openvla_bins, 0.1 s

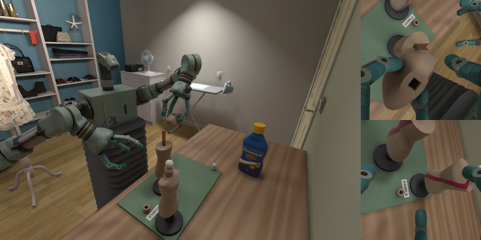R -193 134 628, 72 58 39, 34 19 -92, 103, tips 0 -74 147, 60 35 147, -31 18 147. L -36 -18 725, -35 94 1, -63 -22 -75, 61, tips 0 45 147, 32 -19 147, -30 -14 148. Base. Camera 647, 3 -92 -40

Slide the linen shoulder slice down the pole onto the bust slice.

128 128 128 128 128 128 186 128 128 128 128 128 128 128 128 128 123 132 121 128 129 128 82 128 128 128 128 128 128 128 128 128 128 128 128
